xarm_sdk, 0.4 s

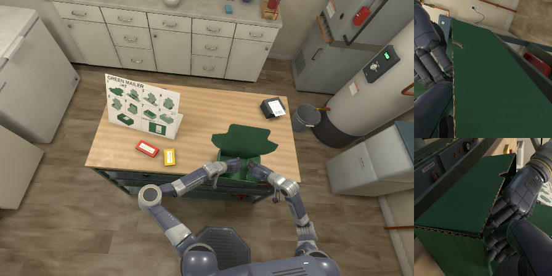R 531 -98 938, 71 -10 -70, 10 99 -3, 33, tips 13 24 123, 20 73 125, 4 72 124, -12 79 122, -27 81 109. L 549 35 898, 59 -13 -80, 9 99 -9, 35, tips 13 -21 124, 21 -70 125, 4 -71 125, -12 -72 121, -28 -73 109. Base. Camera 158 255 1972, 45 -6 -89, 5 -99 9
right.set_servo_cartesian([530.5, -98.3, 937.8, -177.5, 45.5, 175.7])
right.set_gripper_position(295)
right.move_thumb(12.8, 24.4, 122.7)
right.move_index(20.4, 73.2, 124.6)
right.move_middle(4.3, 72.2, 123.5)
right.move_ring(-12.0, 79.5, 122.0)
right.move_little(-27.4, 81.1, 109.4)
left.set_servo_cartesian([549.4, 35.4, 898.0, -173.2, 36.5, 179.0])
left.set_gripper_position(306)
left.move_thumb(13.0, -21.2, 124.2)
left.move_index(21.0, -70.2, 125.1)
left.move_middle(4.3, -71.4, 125.4)
left.move_ring(-12.4, -72.0, 121.3)
left.move_little(-27.7, -73.4, 109.4)
base.move(0.0, 0.0, 0.0)

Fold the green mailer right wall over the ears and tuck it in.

right.set_servo_cartesian([533.1, -100.4, 925.2, -170.7, 44.6, 181.1])
right.set_gripper_position(0)
right.move_thumb(18.4, 58.1, 110.7)
right.move_index(20.5, 55.9, 120.7)
right.move_middle(4.3, 61.2, 121.8)
right.move_ring(-12.0, 68.8, 121.6)
right.move_little(-27.5, 70.2, 109.5)
left.set_servo_cartesian([547.6, 35.8, 884.2, -172.6, 34.9, 179.3])
left.set_gripper_position(312)
left.move_thumb(29.0, -21.9, 124.2)
left.move_index(21.1, -71.8, 125.2)
left.move_ring(-12.3, -71.1, 121.2)
left.move_little(-27.9, -73.5, 109.4)
